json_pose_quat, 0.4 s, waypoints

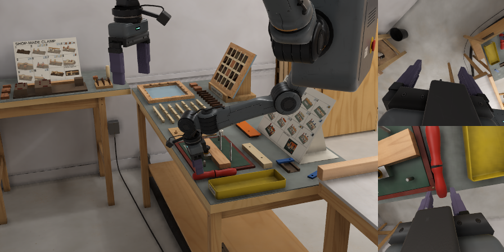R 503 -122 55, -5 -21 -98, -66 74 -12, 44. L 371 466 593, 0 0 -100, 0 -100 0, 94. Base. Camera -260 1364 883, 44 -82 -36, -89 -46 -2
{"right": {"position": [0.503, -0.122, 0.055], "rotation": [0.061, 0.347, -0.932, 0.088], "gripper": 0.044}, "left": {"position": [0.371, 0.466, 0.593], "rotation": [0.000, -1.000, 0.000, 0.000], "gripper": 0.094}, "base": [0.000, 0.000, 0.000]}

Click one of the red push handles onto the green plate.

{"right": {"position": [0.501, -0.128, 0.022], "rotation": [0.060, 0.353, -0.930, 0.088]}}
